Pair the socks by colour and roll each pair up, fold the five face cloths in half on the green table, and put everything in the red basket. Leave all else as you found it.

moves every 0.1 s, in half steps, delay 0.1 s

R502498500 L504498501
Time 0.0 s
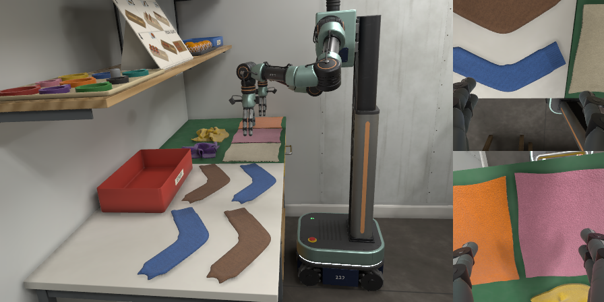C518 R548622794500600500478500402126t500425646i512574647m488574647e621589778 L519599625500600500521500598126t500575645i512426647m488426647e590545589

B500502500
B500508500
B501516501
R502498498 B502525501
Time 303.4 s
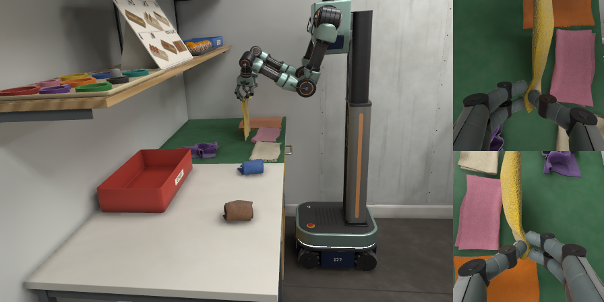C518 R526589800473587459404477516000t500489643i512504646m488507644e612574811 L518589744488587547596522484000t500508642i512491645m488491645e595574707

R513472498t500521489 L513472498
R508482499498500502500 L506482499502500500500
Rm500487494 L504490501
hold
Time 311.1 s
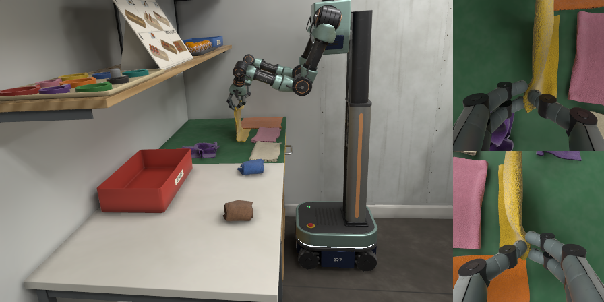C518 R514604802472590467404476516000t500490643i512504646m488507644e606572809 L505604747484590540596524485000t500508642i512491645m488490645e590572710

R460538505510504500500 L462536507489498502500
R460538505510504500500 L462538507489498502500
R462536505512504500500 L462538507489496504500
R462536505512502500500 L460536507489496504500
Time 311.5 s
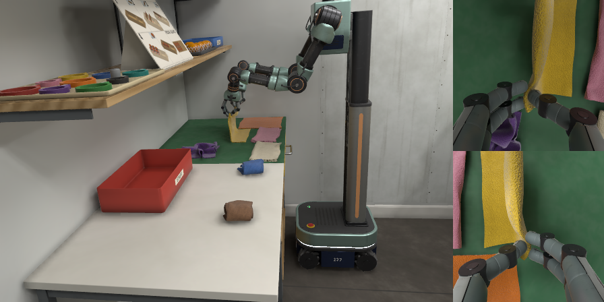C518 R505613803473593474404476516000t500490643i512504646m488507644e600569808 L496613748482593533596524484000t500508642i512491645m488491645e584569714

R460536505510502500500 L460534507489496504500
R460534505510504502500 L460534507491498505500
R467528504510504502500 L466530506491498505500
R473522503508502501500 L475522504493498503500
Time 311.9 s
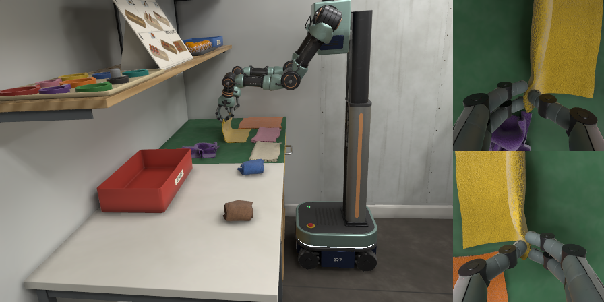C518 R496621805473594482404475515000t500490643i512504646m488507644e592564808 L487621750479594525596525485000t500508642i512491645m488491645e577564716

R483512503506500501500 L485512503495498503500
R492506501 L492506501
hold
R502498500
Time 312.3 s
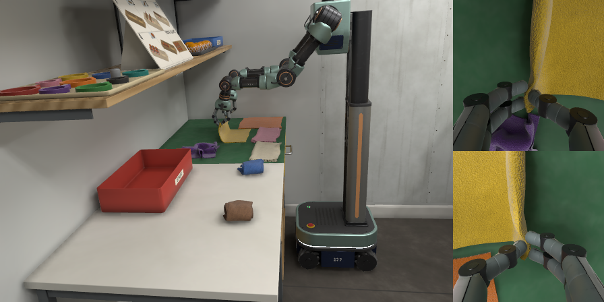C518 R491625805472595486405474515000t500489643i512504646m488507644e587561809 L483625750478595522595526485000t500508642i512491645m488491645e573561717

hold
hold
L502498500
hold
Lm500517492
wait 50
R510500500 L509500497
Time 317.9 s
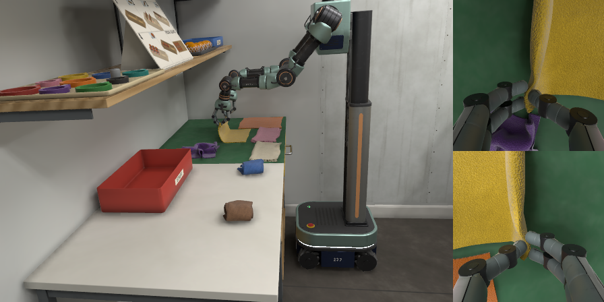C518 R491625805472595486405474515000t500489643i512504646m488507644e587560809 L482625750477595522595526485000t500508642i512491645m488491645e573561717

R518504499496500499500 L517504495502500498500
R531510497492500497500 L532510493505502495500
R541514495491500496500 L542514491507502493500
R550520495489498496500 L546518490510502492500m500517492
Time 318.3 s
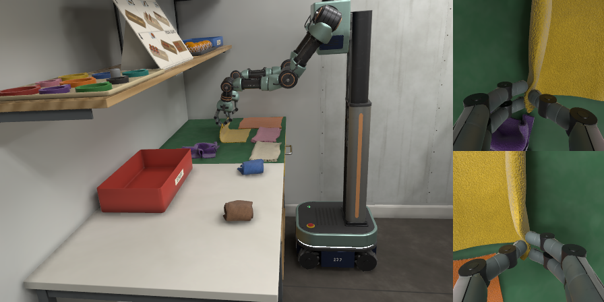C518 R495627805473595483404476516000t500489643i512504646m488507644e590562809 L487627749480595524596524485000t500508642i512491645m488491645e575563716

R548520494489498496500 L546520490510502492500
R548522494489498496500 L546522490510504492500
R546522494489498496500 L546524492510504492500i500517492
R546526494491498494500 L544526492508502491500
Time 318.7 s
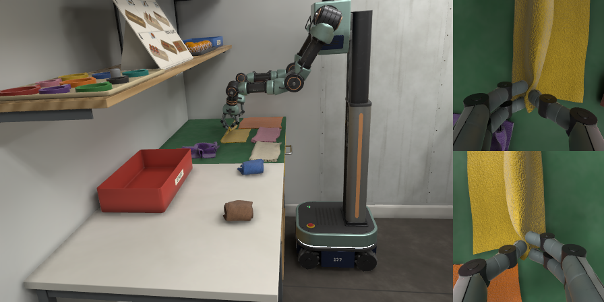C518 R505631803476594475403480516000t500489643i512504646m488507644e597568810 L496631748486594531597520484000t500508642i512491645m488491645e581568713

R542530493493498493500 L542530493505500493500
R531536495499500494500 L531534495499500494500
R521540498505500493500 L523540496493500495500
R505538497513502494500 L506538501486498500500t500482490
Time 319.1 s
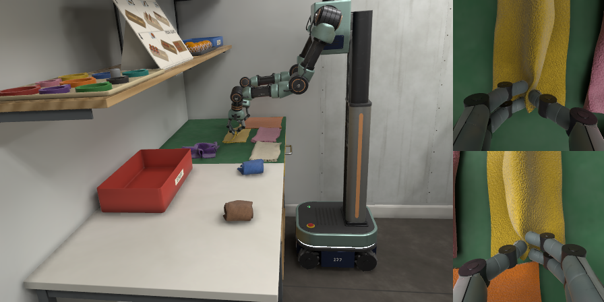C518 R513639802481594472402485516000t500489643i512504646m488507644e602570810 L504639747491594532598515484000t500508642i512491645m488491645e586570711

R494532497515502497500 L496534501484498501500
R492522499513502498500 L491524503487498502500
R494512501508502499500 L494512501491498503500
R500504500 L500504500
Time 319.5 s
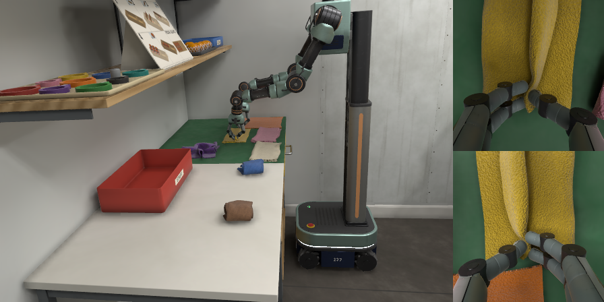C518 R512645802483597481402486516000t500489643i512504646m488507644e599568808 L503645747490597523598514484000t500508642i512491645m488491645e584569714

R502500500
L502498500
hold
hold
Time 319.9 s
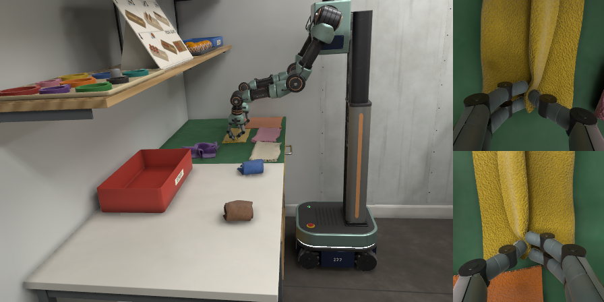C518 R512646802483597482402486517000t500489643i512504646m488507644e599568808 L503646747490597522598514484000t500508642i512491645m488491645e584568714

hold
Lm500517492
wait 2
Rt500516492i500486492m500492496 Lt500488494i500511495m500510495
Rt500499498i500504498m500506500 Lt500504500i500496499m500495499
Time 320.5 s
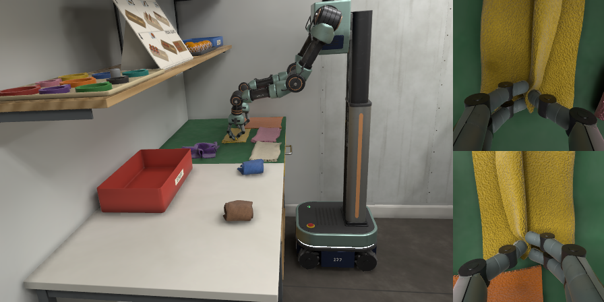C518 R512646802483597482402486517000t500489643i512504646m488507644e599568808 L503646747490597522598514484000t500508642i512492645m488493645e583568714

Rt500484502i500520500m500520502 Lt500519503i500482501m500481501
Rt500479502i500521500m500523502 Lt500524504i500478502m500477502
Rt500481503i500523501m500519502 Lt500521503i500481502m500480502
Rt500491501i500513501m500509501 Lt500510501i500490501m500490501
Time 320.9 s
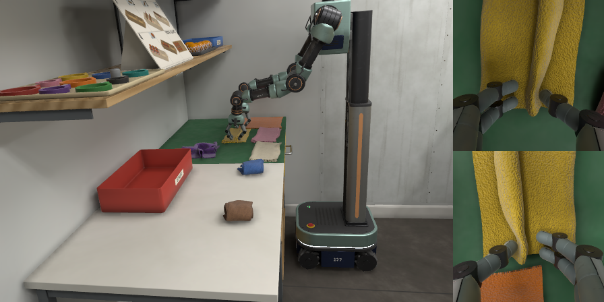C518 R512646802483597482402486517032t500474645i512521646m488525646e599568808 L503646747490597522598514484033t500526645i512476646m488476646e583568714

Ri500506500 Lt500503500i500497500m500497500
hold
L502496500500500498500
R504496499501500496500 L504496499501500496500
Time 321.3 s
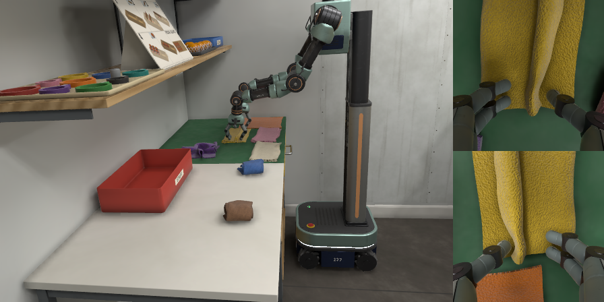C518 R512646802483597482402486517044t500469646i512530646m488530647e599568808 L503646747490597522598514484044t500532646i512470647m488470646e583568714

R506496499499500492500 L504496499499500494500
R506496499500498490500 L506496499497500491500
R508496499500498490500 L508496499496500489500
R509496497500500490500 L508496499496500489500
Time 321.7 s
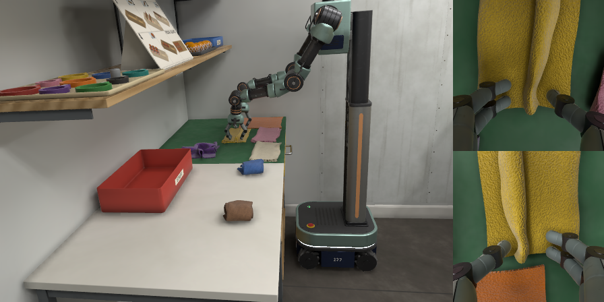C518 R513645802489598482402492516044t500469646i512530646m488530647e596567808 L503645746495598521598509484044t500532646i512470647m488470646e581567715

R511496498500500490500 L508494499498500489500
R511494498500500488500 L508494499498500489500
R510494500500500488500 L509494497498500489500
R508496499500500490500 L509496497496500489500
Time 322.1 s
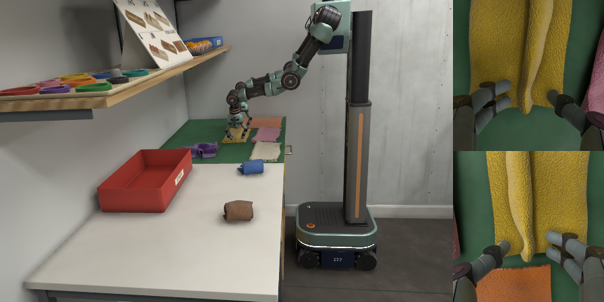C518 R514645802497598482401500516044t500469646i512530646m488530647e593565809 L505645746503598519599500484044t500532646i512470647m488470646e578565715

R508496499500500490500 L509496497496500489500
R510494500500500490500 L508494499498500489500
R508496499500500490500 L508496499498500489500
R506496499499500492500
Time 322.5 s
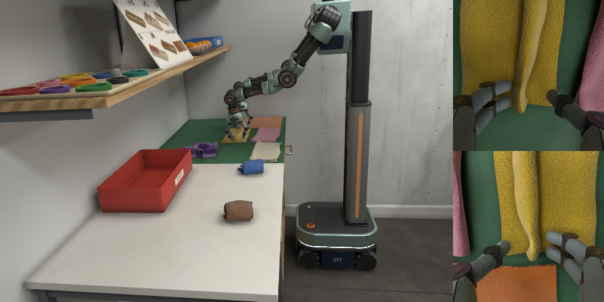C518 R516645802505598481402508516044t500469646i512530646m488530647e590563809 L506644746511598517598492484044t500532646i512470647m488470646e574562716

L504496499499500496500
hold
R504498499 L502496500
hold
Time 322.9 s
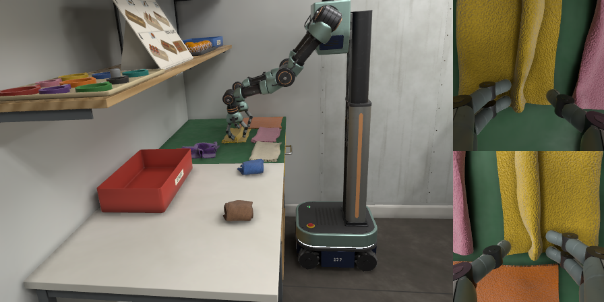C518 R516644802507598481402510516044t500469646i512530646m488530647e588561810 L507644746513598516598489484044t500532646i512470647m488470646e572561716

hold
hold
R500496502502500502500t500505500i500496501m500495500 L500498500499500504500t500495500i500505500m500505500
R496494501503498505500 L496496501499500506500
R491494503507498507500t500505500i500496500m500495500 L491496503496500509500t500495500i500505500
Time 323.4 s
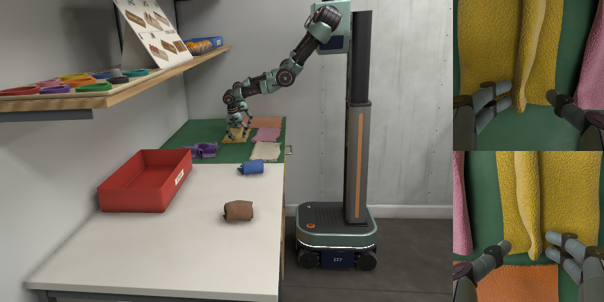C518 R516644802506598482402509516040t500471646i512529647m488528647e588561810 L506644746512598515598490484040t500529646i512472647m488472646e572561716

R487492502508500510500t500501500i500499500m500499500 L485494503494500513500t500499500i500501500m500500501
R485494503509500508500t500507499i500495499m500495499 L485496505494502511500t500493498i500505499m500505499
R485498503509500508500t500502500i500497500m500498500 L483498505494502511500t500498500i500502500m500503500
R483502503509500506500t500506499i500496499m500495499 L483500505494500509500t500494499i500505499m500505499
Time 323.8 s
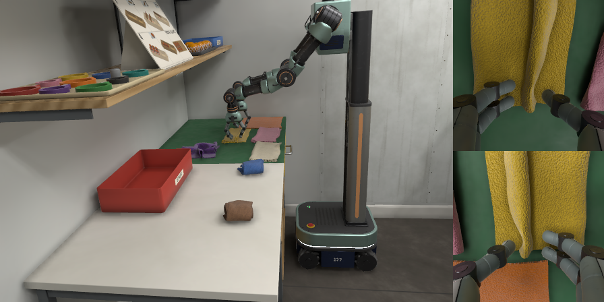C518 R513644802502599487401504516033t500475645i512526647m488525647e589562808 L503644747505599512599497484033t500526645i512475647m488474647e573561718

R484504501508500503500t500499500i500499500m500500501 L485502503495500507500t500501501i500499500m500499500
R484504501506500503500 L483504503495500503500i500499500m500500501
R487506502504500501500m500501500 L486508501496500501500
R492506501 L492506501
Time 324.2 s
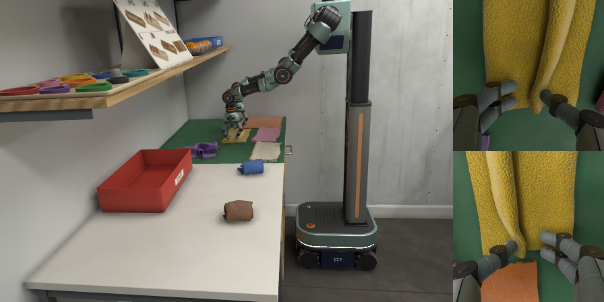C518 R509645803499600493401500516029t500477645i512523646m488523647e585559807 L498645748501600508599501484029t500523645i512477646m488477647e570558719

R496502501 L498504500500500502500
R502500500
Lm500499500
Lm500499499
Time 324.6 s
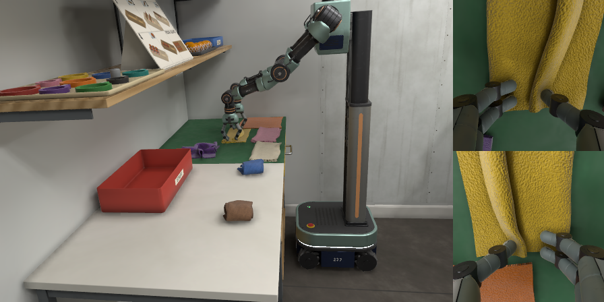C518 R508646803499600493401500516029t500476645i512523646m488522646e582556808 L497646748500600507599501484029t500524646i512477646m488478647e566555720

hold
hold
R500498500502500502500t500499500 L502498500
R500500500501500504500t500499501 L500500500500500502500
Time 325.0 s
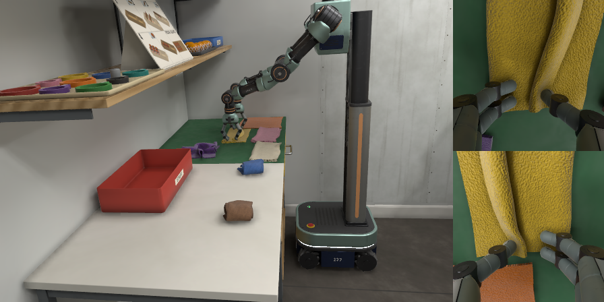C518 R508646803499600493401500516029t500476645i512523646m488523646e582556808 L497646748500600507599501484030t500524646i512477646m488477646e566555720

R498502500501500506500 L498500500499500504500
R498502502 Lm500500501
L500500500
R500500500500500502500t500501500 Lm500499501
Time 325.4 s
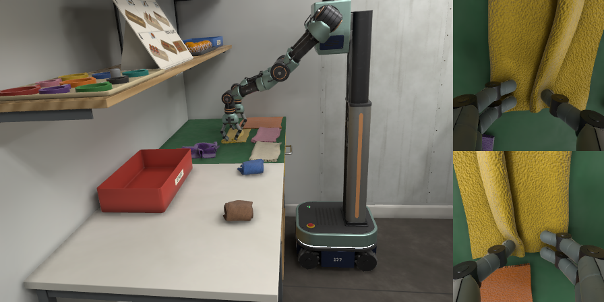C518 R507647803496600494401497516031t500474646i512523646m488522646e582556808 L497647748498600507599503484030t500524646i512477646m488477646e566554720

Rm500501501
Rt500502499
hold
Rt500498499i500504500m500506500 Lt500503499i500496500m500494500
R502498500t500488500i500513500m500516500 L506498499t500513499i500487500m500483500
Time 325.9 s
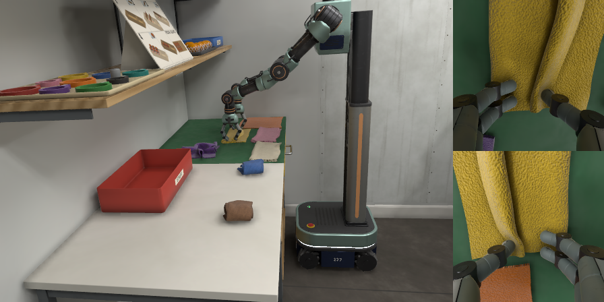C518 R507647803495600494401496516031t500475646i512523646m488523647e582556808 L497647748498600507599503484030t500525646i512477646m488478647e565554720

R506498499t500477499i500521500m500527499 L508498499502500500500t500525499i500479500m500472499
R511500498t500472499i500520500m500531498 L511498498t500529498i500480500m500468498
R511498498i500514500m500526497 L509496497t500515500i500485500m500473497
R511496498498500500500t500495500m500517497 L511498498t500503501i500493500m500482497
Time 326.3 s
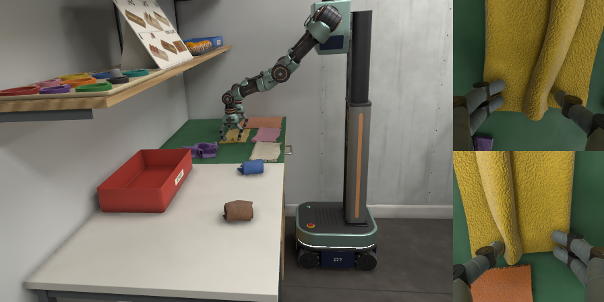C518 R507647803495600494401496516070t500455645i512540647m488545647e584558808 L497647748498600508599503484071t500546645i512460647m488455646e568556720

R508496499t500503501 L508496499t500496501m500491498
R508498499t500505501m500496501 L509496497502500500500m500503501
R510498500m500489502 L511498498t500497500i500501500m500505502
R511498498m500488502 L511498498t500492500i500506500m500512503
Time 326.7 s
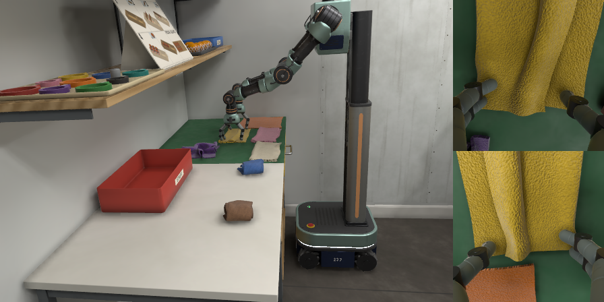C518 R508647803495600493401496516086t500450645i512547647m488560644e586559807 L499647748498600508599503484085t500549645i512453647m488440644e570558719

R509496497498500500500i500498500m500494502 L511496498t500500501i500501500m500507502
R511498498t500510500i500491500m500491501 L509496497t500502500i500499500m500507501
R510498500t500501500i500501500m500497501 L508498499500500498500i500502500m500502500
R510498500t500503500i500496500m500494500 L510498500502500498500t500494500i500509500m500508501
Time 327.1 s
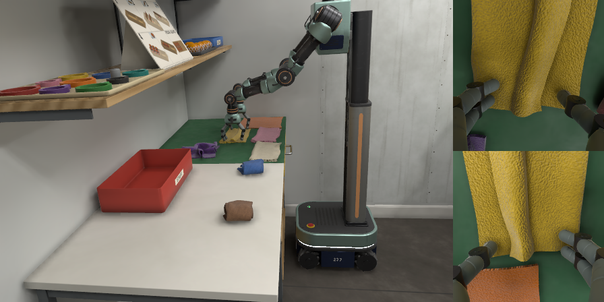C518 R510647803495600492401497516077t500453646i512545647m488549647e588561807 L500647747498600509599503484077t500546646i512455647m488449647e573560719

R508498499t500496500i500504500m500501500 L509498497t500484499i500516499m500513500
R509498497498500500500t500497500i500503500m500501500 L511498498t500501500i500496500m500503500
R511498498 L511498498t500507500
R510498500 L511498498
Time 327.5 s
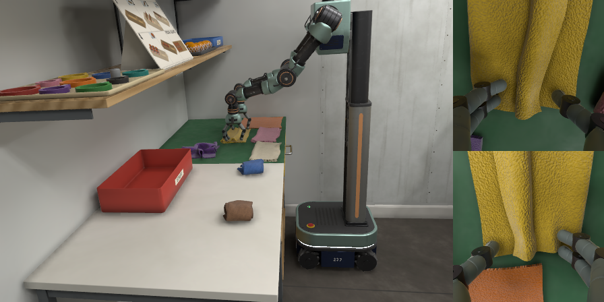C518 R511647802496600492401497516076t500453646i512545647m488547647e590562807 L501647747499600510599503484060t500538645i512464646m488457647e574561719

R508498499 L509498497m500497500
R508496499 L508498499502500498500
R508498499m500499500 L508498499
R506498499498500500500
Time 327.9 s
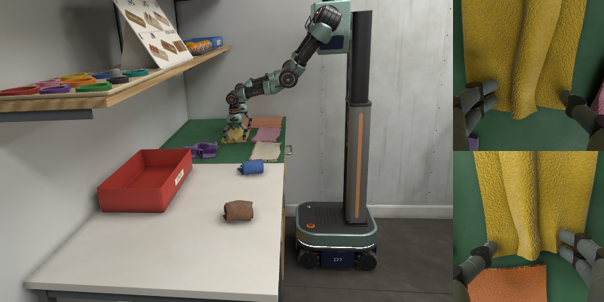C518 R513647802496600491401497516078t500452646i512547647m488548647e591563806 L503647747499599510599503484078t500548646i512454647m488452647e576563718

Lm500502500
hold
hold
R500494500t500508500i500492500m500492500 L500494500t500491500i500508500m500508500
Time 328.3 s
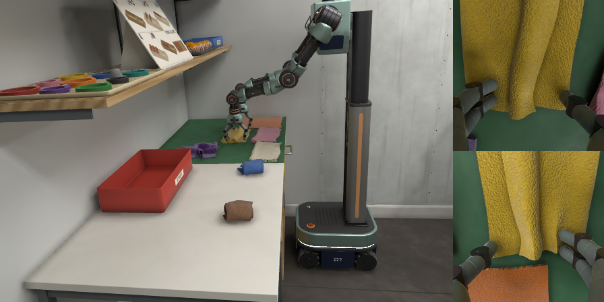C518 R513647802496599490401497516078t500452646i512547647m488548647e592564806 L503647747499599511599502484078t500548646i512453647m488451647e576563718

R500490500t500511500i500488500m500488500 L500490500500500498500t500489500i500512500m500512500
R498486500496500497500t500510500i500488500m500488500 L498484500501500496500t500490500i500512500m500512500
R498482502495500495500t500511500i500488500m500488500 L496480499503500496500t500489500i500512500m500512500
R495480503495500495500t500511500i500488500m500488500 L496480499503500494500t500489500i500512500m500512500
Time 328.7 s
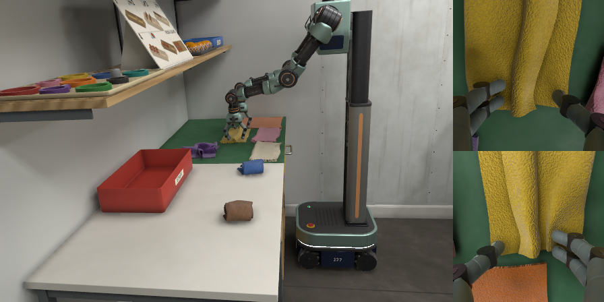C518 R513646802497599489401498516059t500461646i512537647m488538647e591563807 L503645747501599511599501484059t500539646i512463647m488461647e575562718

R500480500495500493500t500512500i500489500m500488500 L498480498501500492500t500488500i500511500m500512500
R504480499497500493500t500504499i500496499m500496499 L502480498501500492500t500495500i500505500m500505500
R511484498497500491500t500513496i500490497m500490497 L507482497501500492500t500495500i500504500m500505500
R515488497t500503499i500498499m500497499 L513486498499500494500t500494498i500504499m500504499
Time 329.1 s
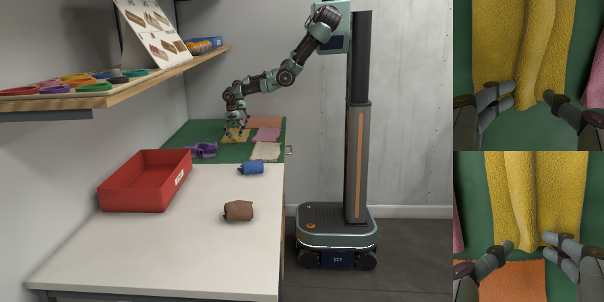C518 R513641802502599486401504516036t500473645i512525646m488526646e589562808 L502641747506599513599496484035t500527646i512475647m488473647e573561718

R517488497499500496500t500511497i500492498m500491498 L514490499499500496500t500485495i500511497m500511497
R521490494499500494500t500497502i500502502m500501502 L518492499499500494500t500497499i500502499m500502499
R519492493499500494500t500503500i500498500m500498500 L517492497t500504502i500498501m500500501
R518494493499500494500t500495502i500503501m500503501 L515494497499500494500
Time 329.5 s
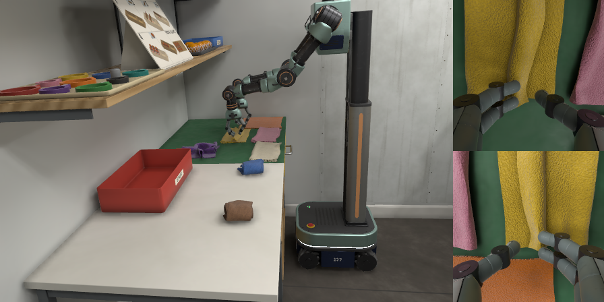C518 R516640801506599485402509516024t500480644i512521646m488521646e590563807 L505640747511599512598491484020t500518643i512481645m488480645e573561718

R517496495499500494500i500502501m500502501 L515498497499500494500
R513504496501500494500 L513504498497500495500
R511512498503500494500 L511510498494500497500
R507516497505500497500 L506514499
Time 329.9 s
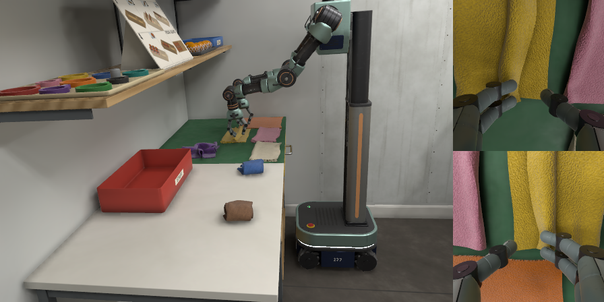C518 R519640800511598485402513516029t500477645i512523647m488523647e590563807 L508640746514598510598488484029t500524646i512478647m488477647e574561718

R505516497504500499500 L504516499496500499500
R505516497504498499500 L504516499494502499500
R506514499505498497500 L506514501494502497500
R509512497505500493500 L510512500495500495500
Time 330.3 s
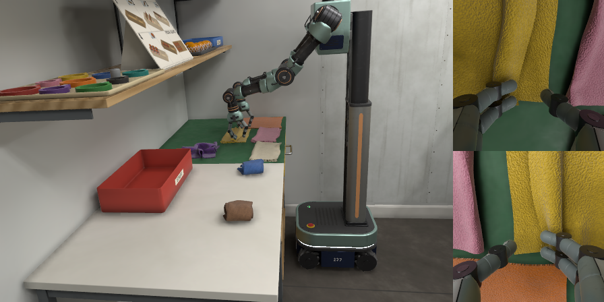C518 R519644800512599488402514516030t500476645i512523647m488523647e589561806 L508644746515599507598486484029t500524646i512478647m488477647e571560719

R511506498504500491500 L513506498493500493500
R517502497502500490500 L517500497494500491500
R516498499500500490500 L521498498495500491500
R518498499500500490500 L523498498497500491500
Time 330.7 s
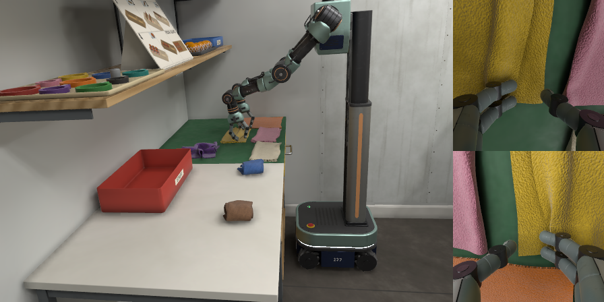C518 R522646800519598491403520516029t500476645i512522647m488523647e585558806 L511646745521598502597479485029t500524646i512477647m488477647e568556720

R518496499501500492500 L523496498499502494500
R518496499501500494500 L521494496499502494500
R518496499499498496500 L521496496499500494500
R514496500499498496500 L517496497
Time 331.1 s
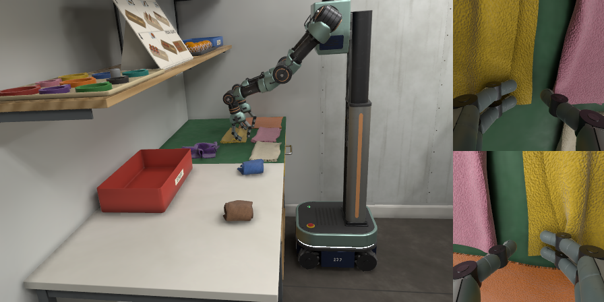C518 R525646799524597491405525516029t500476645i512523647m488523647e585558806 L514645745525597501596475484029t500524646i512477647m488477647e569557720

R510498500 L513498498498500498500
hold
hold
hold
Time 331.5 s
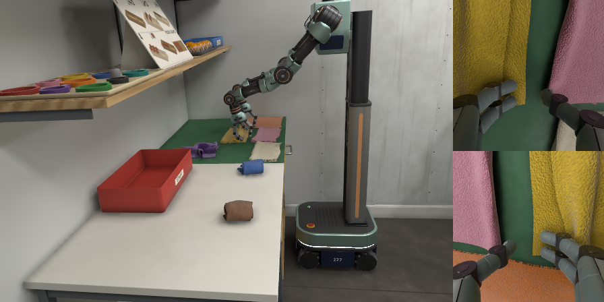C518 R526646799526596490405527515029t500476645i512523647m488523647e585558806 L517645745528596500595473485029t500524646i512477647m488477647e570558720

hold
hold
L502496498
hold
L504496499
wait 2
R504492499 L502492500502500500500
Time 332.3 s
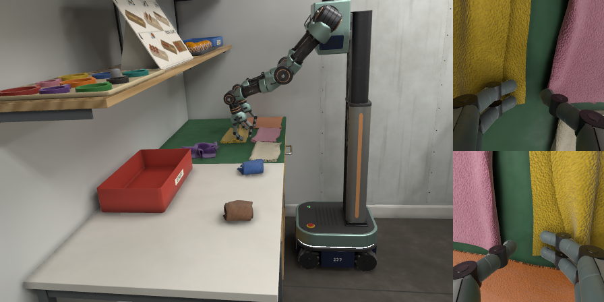C518 R526646799526596490405527515029t500476645i512523647m488523647e585558806 L517645745528596500595473485029t500524646i512477647m488477647e570558720

R502486500500502502500 L502486500
R500480500497502504500 L500480498504498503500
R498476502497502506500 L498476500507498505500
R491478503496502509500 L494478499507498505500
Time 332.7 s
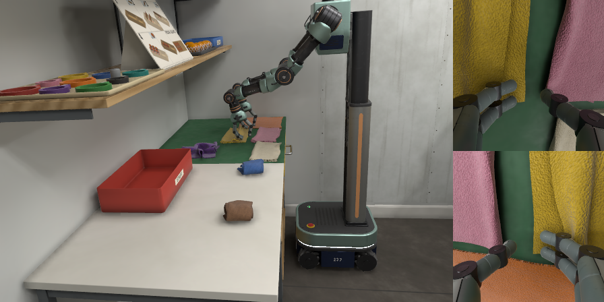C518 R526643799525596490405526516029t500476645i512523647m488523647e587560806 L516643745527596502595474485029t500524646i512477647m488477647e572560720

R486484501498502512500 L492484499505500505500
R479488502500500512500 L490490500503500507500
R479492502500500512500 L489494502503500507500
R479500502502500511500 L487500504501500504500
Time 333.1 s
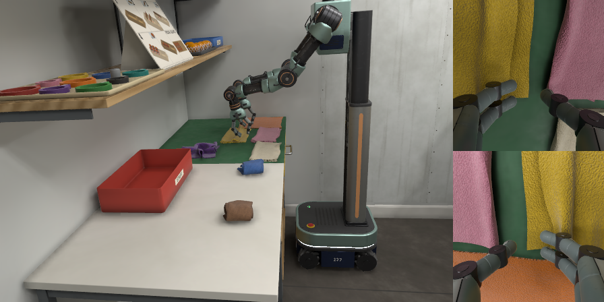C518 R523640800517598488403519516029t500476645i512523647m488523647e590562806 L514640745523597506596479484029t500524646i512477647m488477647e575562719

R483508503505500509500 L487508502497500506500
R487514502505498505500 L489516502495500505500
R494520501506498503500 L493520503495500503500
R496520499506500501500 L495518503495500503500
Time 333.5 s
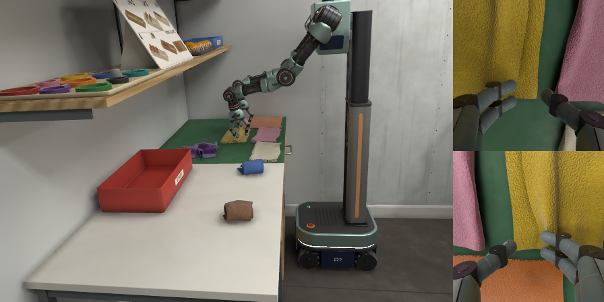C518 R518642800512599490402513516029t500476645i512523647m488523647e588561806 L511642745519598505597482484029t500524646i512477647m488477647e572560719

R498516500 L500516502
R502512500502500500500 L502512500498502502500
R504506501502500500500 L502506498
hold
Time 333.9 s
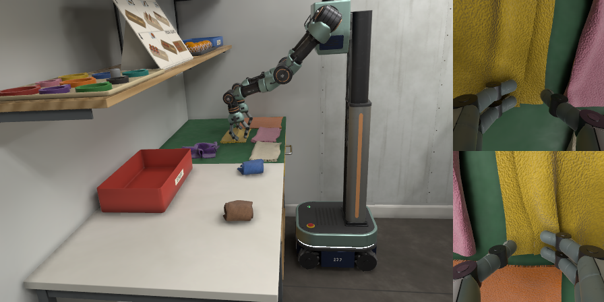C518 R517646800511599493402512516029t500476645i512523647m488523647e585559806 L510646746518598502597482484029t500524646i512477647m488477647e569557720

Lm500499500
R506500499500500498500 L506500499
R510500500 L509500497498500498500
R514498499499500494500 L511498498499500496500m500499500
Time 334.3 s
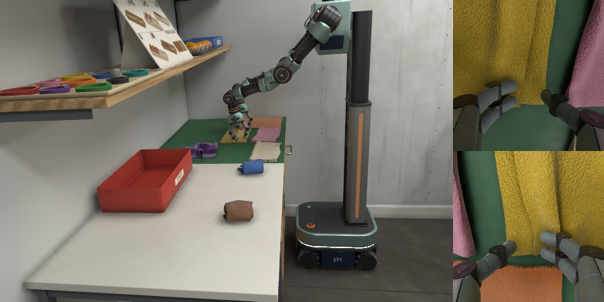C518 R518646800512599494402513517030t500476645i512523647m488523647e585558806 L510646746518598502597483484029t500524646i512477647m488478646e569557720

R519498497499500492500 L515498497499500494500
R519498497499500492500m500499499 L517498497499500494500
R519498497499500494500 L517498497499500496500
R519498497497500493500i500499499 L517498497499500496500
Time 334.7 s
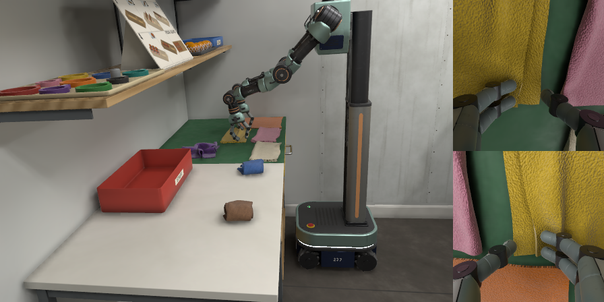C518 R520646800516598494403517516030t500476645i512523647m488523647e585558806 L512646745521598501597479484030t500524646i512477647m488476646e569557720

R521498498497500491500 L517498497499500494500
R521496498499500492500 L517498497499500494500
R519496497499500492500 L517498497499500494500m500502501
R519496495499500492500 L517498497m500502500
